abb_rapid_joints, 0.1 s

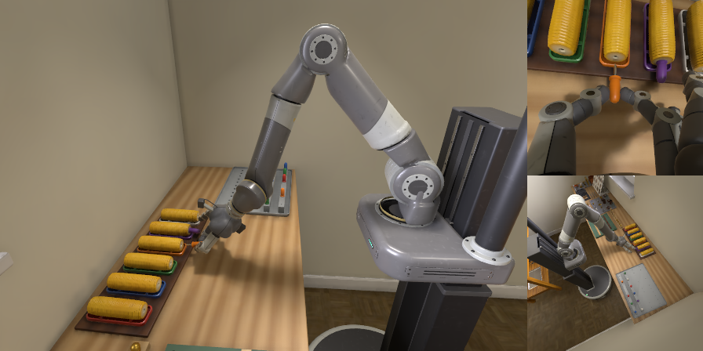R joints 11 35 8 128 24 -28 73, 643 -59 54, 63 -11 -77, -5 -99 10, 11, tips 0 -19 176, 30 100 175, 0 16 178, -30 94 176. Torso joints 809. Base. Camera 413 692 660, 4 -90 -43, -100 -4 1
MoveAbsJ [11.0,35.1,7.7,127.8,23.9,-27.6,73.4], vmax, fine, tool0;
g_MoveTo 11.2;
Set_thumb [0.0,-19.0,175.5];
Set_index [30.3,99.7,174.6];
Set_middle [0.0,15.5,177.8];
Set_ring [-30.3,94.5,176.1];
Set_torso [809.1];
Set_base [0.0,0.0,0.0];

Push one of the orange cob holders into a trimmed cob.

MoveAbsJ [11.1,35.8,8.0,127.7,24.4,-29.4,74.4], vmax, fine, tool0;
g_MoveTo 0.0;
Set_thumb [0.0,-11.0,172.3];
Set_index [30.3,99.3,174.8];
Set_middle [0.0,1.0,171.7];
Set_ring [-30.3,94.5,176.0];
